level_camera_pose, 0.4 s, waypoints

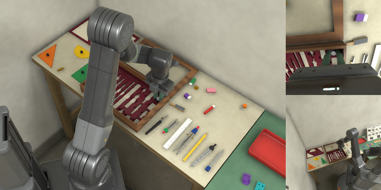R 71 1119 848, 0 100 -1, 76 0 -65, 19. Base. Camera 1148, 0 79 61, 100 0 0
R518780462500600499576500435019 B500500500

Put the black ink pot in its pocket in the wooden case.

R518773462500600499576500435019
